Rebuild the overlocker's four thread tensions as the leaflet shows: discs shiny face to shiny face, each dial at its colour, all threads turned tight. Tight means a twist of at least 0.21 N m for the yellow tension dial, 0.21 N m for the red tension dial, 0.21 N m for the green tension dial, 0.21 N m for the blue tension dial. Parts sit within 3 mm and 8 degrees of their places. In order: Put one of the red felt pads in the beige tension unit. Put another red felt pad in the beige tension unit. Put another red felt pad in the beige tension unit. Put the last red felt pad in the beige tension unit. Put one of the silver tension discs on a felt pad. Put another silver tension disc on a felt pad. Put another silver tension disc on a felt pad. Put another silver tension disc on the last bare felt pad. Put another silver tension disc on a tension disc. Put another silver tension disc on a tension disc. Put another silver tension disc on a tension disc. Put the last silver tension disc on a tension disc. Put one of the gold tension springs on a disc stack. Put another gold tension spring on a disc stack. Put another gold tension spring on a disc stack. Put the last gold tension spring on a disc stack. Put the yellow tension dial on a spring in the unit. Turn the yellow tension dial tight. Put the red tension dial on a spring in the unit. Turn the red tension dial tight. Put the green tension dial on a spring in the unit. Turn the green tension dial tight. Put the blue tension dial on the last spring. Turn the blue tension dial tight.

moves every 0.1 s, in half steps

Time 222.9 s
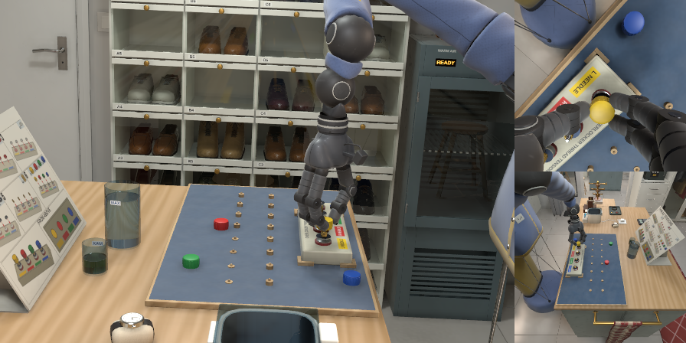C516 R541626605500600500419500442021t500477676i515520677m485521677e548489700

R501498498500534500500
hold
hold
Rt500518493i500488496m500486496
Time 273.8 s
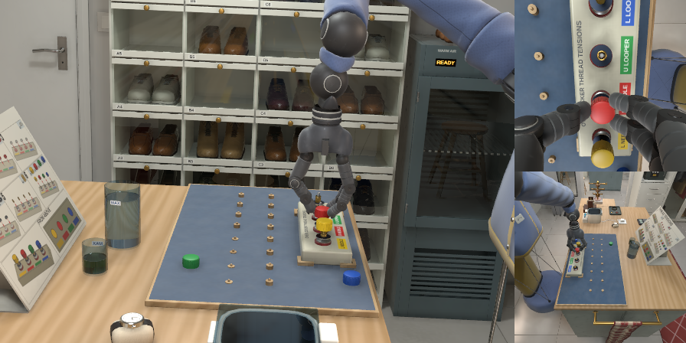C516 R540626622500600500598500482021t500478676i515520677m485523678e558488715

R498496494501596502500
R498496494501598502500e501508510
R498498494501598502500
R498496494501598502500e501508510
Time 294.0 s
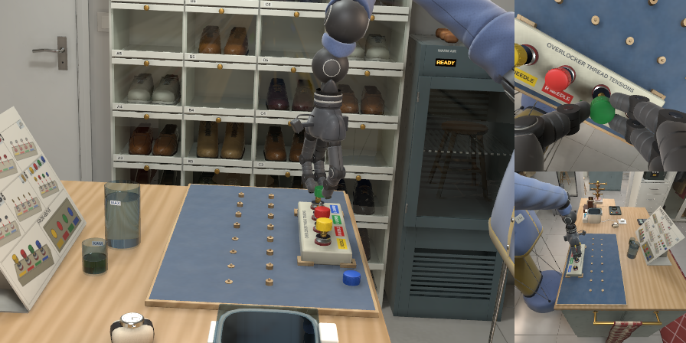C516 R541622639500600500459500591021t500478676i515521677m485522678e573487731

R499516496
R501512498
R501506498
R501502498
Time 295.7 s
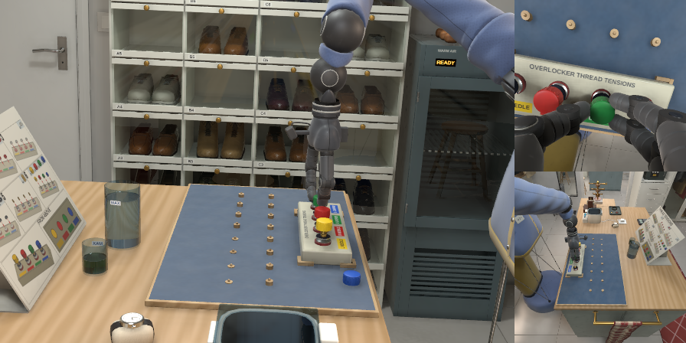C516 R541626639500600500498500600021t500477676i515520677m485522678e569490730

R499498498500596500500e500510506
R499498498501596502500
R499498498501596502500e500510506
R499498498500596500500
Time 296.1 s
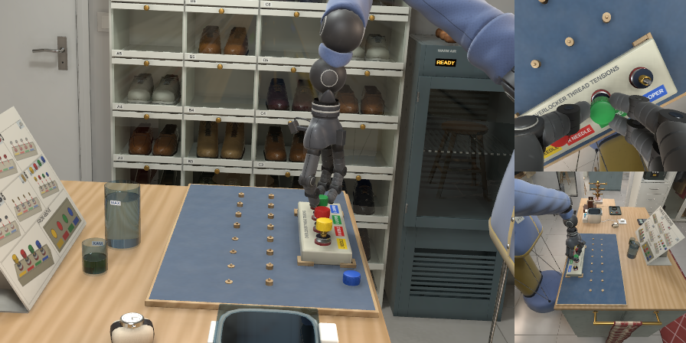C516 R541626639500600500565500576021t500478676i515520677m485522678e569491731

R499498498500596500500e502510508
R499498498500598500500
R499498498501598502500e502508508
R501498498501596502500
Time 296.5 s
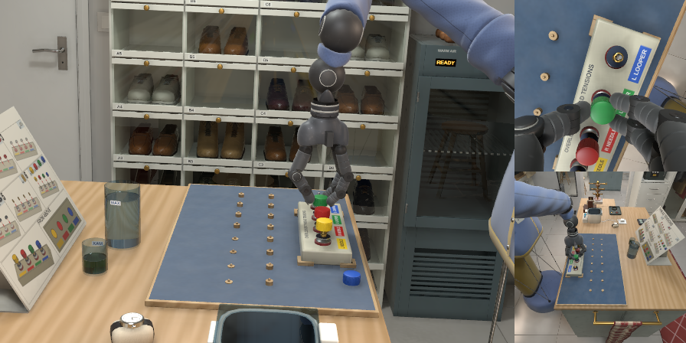C516 R540626640500600500599500514021t500478676i515521677m485522678e569492732

R501498498501596502500t500517494m500482494e500510508
R501498498500596500500
R501498498500598500500e503510510
R501498498501598502500
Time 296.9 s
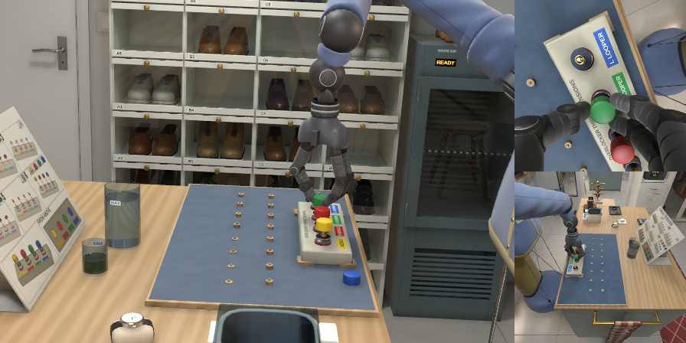C516 R541626640500600500583500444021t500478676i515521677m485522678e569494733

R501498498501596502500e502508508
R501500498500596500500
R501498498500596500500e502510508
R501498498501598502500
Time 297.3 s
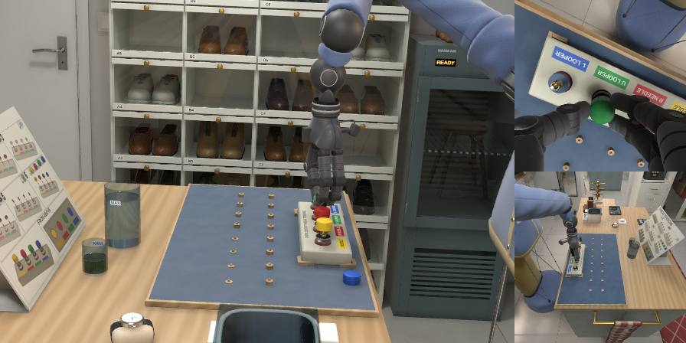C516 R541626640500600500526500403021t500477676i515521677m485521678e569495734

R501500498501598502500e502508506
R501500498500596500500
R501498498500596500500e502508506
R501500498500596500500
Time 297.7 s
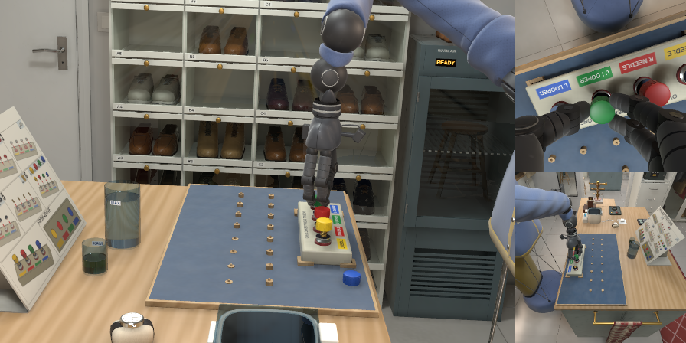C516 R542627640500600500455500411021t500477676i515520677m485521678e569495734

R501500496502596501500e497506505
R501498496502596501500
R501498496501596502500e500508506
R501500498500590500500
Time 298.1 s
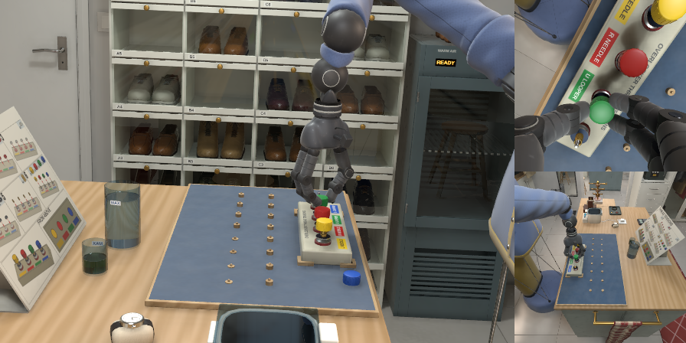C516 R542627640500600500407500463021t500477677i515520677m485521678e568496734

R501500498500558500500
hold
hold
hold
R502500499500496500500t500510496i500494498m500492497
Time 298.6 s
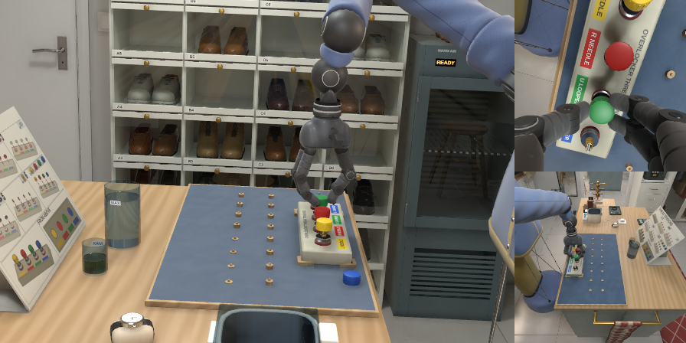C516 R542627639500600500402500479021t500477677i515520677m485521678e568497734

R500500500500494500500t500499500i500499500m500499500
R502500499500494500500t500498500i500501500m500501500
R502500499500492500500t500498500i500503500m500503500e504498501
R502500499500484500500t500497500i500504500m500504500e504498501
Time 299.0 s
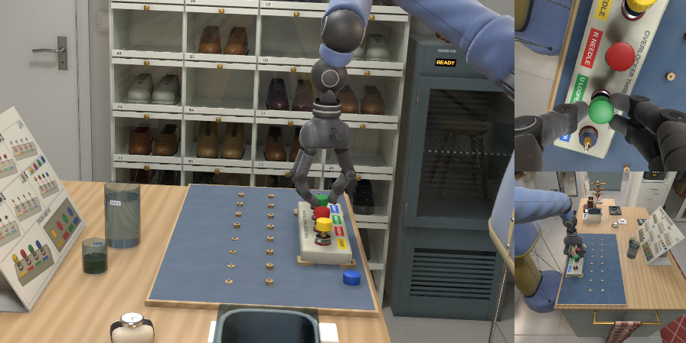C516 R541627640500600500403500475025t500474677i515521677m485523678e568497734

R502498499500472500500t500496500i500507501m500507500
R502496499500444500500t500496500i500507501m500505500
R502496499500418500500t500498500i500504501e503500503
R499498498500408500500
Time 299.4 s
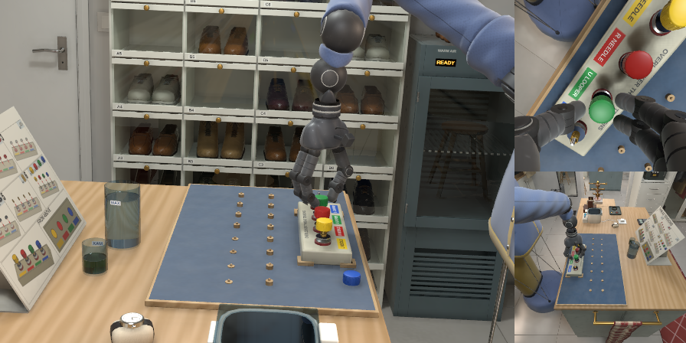C516 R541627640500600500421500439036t500470677i515528678m485528678e569496734

R499498498500406500500e502500501
R499498498500404500500
R499496498500404500500e505498503
R499496498500404500500
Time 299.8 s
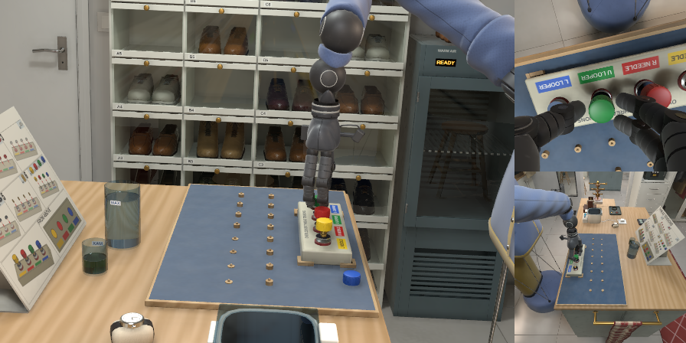C516 R541627640500600500480500402036t500470677i515528678m485528678e569495734

R501496498500404500500e503498503
R501498498500404500500
R501498498500404500500e502498501
R499498496500406500500
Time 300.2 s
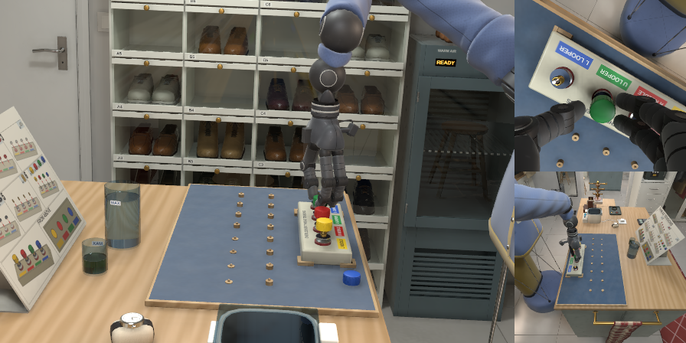C516 R541627640500600500550500413036t500470677i515528678m485528678e569494733

R499498496500406500500e502498501
R501498496500404500500
R503496495500404500500e502498501
R503496495500404500500
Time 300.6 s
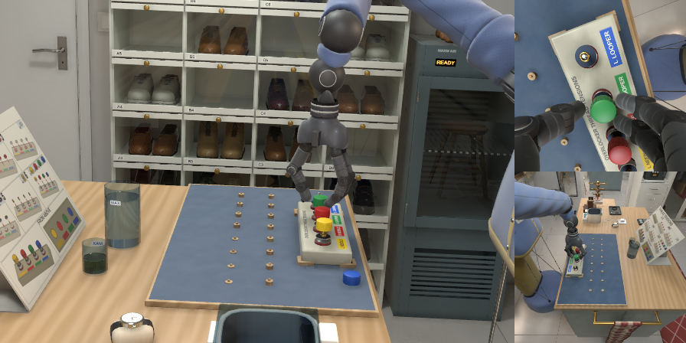C516 R540627640500600500595500468036t500470677i515528678m485528678e569493732

R501498496500404500500e502498501
R501498498500404500500
R503496497500406500500e503498503
R503498495500406500500
